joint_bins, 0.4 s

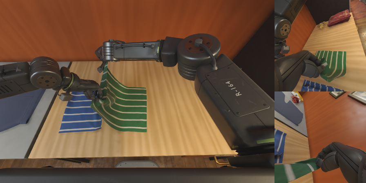R joints 92 -5 -108 66 48 -38 46, 624 178 1056, 39 0 -92, 62 74 26, 0, tips 15 39 101, 18 48 105, 8 47 106, -11 42 102, -23 43 92. L joints 98 72 -105 134 86 -52 19, 376 176 1053, -20 -1 -98, -68 72 13, 0, tips 20 -44 100, 18 -54 107, 5 -46 105, -11 -42 102, -24 -43 92. Torso joints 808. Base. Head 0 54. Camera 127 3 1468, 58 0 -81, 0 -100 0

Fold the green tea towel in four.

125 128 132 127 126 126 124 1 128 128 128 128 128 128 128 128 128 128 128 128 128 128 128 128 128 128 128 128 128 128 0 128 128 128 128 128 128 128 128 128 128 128 128 128 128 128 128 128 128 128 128 128
